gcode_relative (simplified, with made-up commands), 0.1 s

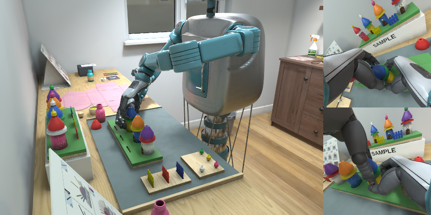R 493 82 60, 0 87 -50, 100 0 0, 37, tips 16 20 124, 21 73 125, 5 73 125. L 491 80 110, 4 3 -100, -85 -52 -5, 58, tips 15 -10 125, 21 -83 126, 4 -83 125. Base. Camera 753 1012 520, -37 -85 -37, -92 40 -1

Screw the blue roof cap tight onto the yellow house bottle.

T1 G91 G1 X0.0 Y0.0 Z0.0 A0.0 B0.0 C0.0 S22.3
T2 G91 G1 X0.0 Y0.0 Z0.0 A0.0 B0.0 C0.0 S58.4
